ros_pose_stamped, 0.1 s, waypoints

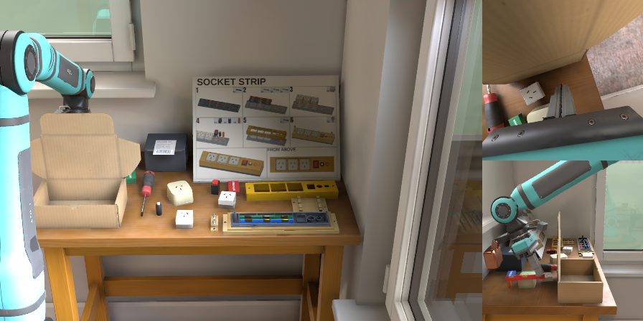R 490 366 76, -36 -24 -90, -59 81 2, 2. Base. Camera -409 -989 918, 68 57 -47, 64 -77 0
pose: {position: {x: 0.4899, y: 0.3659, z: 0.0764}, orientation: {x: 0.302, y: -0.928, z: 0.058, w: 0.212}}
gripper: {position: 0.0016}
base: {forward: 0.0000, left: 0.0000, turn_left: 0.000}

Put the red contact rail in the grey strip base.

pose: {position: {x: 0.5062, y: 0.3283, z: 0.1020}, orientation: {x: 0.208, y: -0.948, z: 0.047, w: 0.237}}
gripper: {position: 0.0003}
base: {forward: 0.0004, left: -0.0004, turn_left: 0.001}
